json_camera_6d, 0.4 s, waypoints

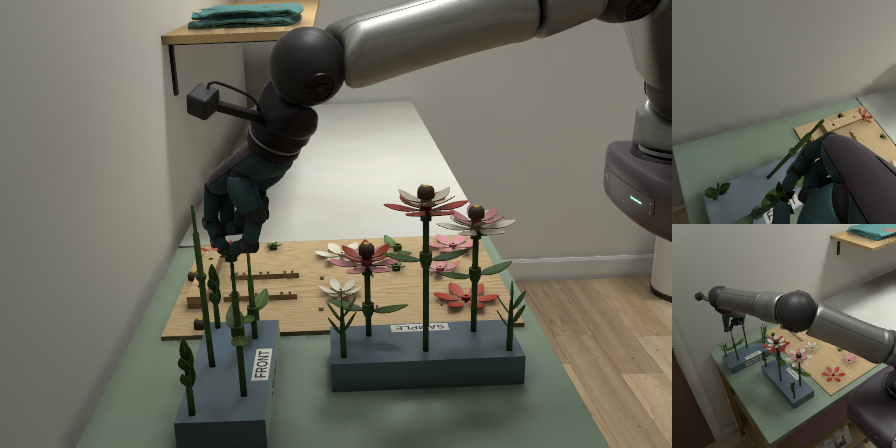R -117 37 845, -3 99 13, -62 -12 77, 4, tips 18 33 106, 18 59 108, 6 44 70, -10 41 62, -22 40 56. Base. Camera 532, -4 -94 -33
{"arm": {"position": [-0.117, 0.037, 0.845], "rotation": [-0.782, 0.053, -0.621, -0.623, -0.121, 0.773], "gripper": 0.004, "thumb": [0.018, 0.033, 0.106], "index": [0.018, 0.059, 0.108], "middle": [0.006, 0.044, 0.070], "ring": [-0.010, 0.041, 0.062], "little": [-0.022, 0.040, 0.056]}, "base": [0.000, 0.000, 0.000]}

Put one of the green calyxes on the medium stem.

{"arm": {"position": [-0.116, 0.048, 0.849], "rotation": [-0.781, 0.054, -0.622, -0.623, -0.120, 0.773], "gripper": 0.001, "thumb": [0.018, 0.034, 0.105], "index": [0.018, 0.056, 0.107], "middle": [0.006, 0.044, 0.070], "ring": [-0.010, 0.040, 0.062], "little": [-0.021, 0.040, 0.057]}, "base": [-0.001, 0.000, 0.000]}
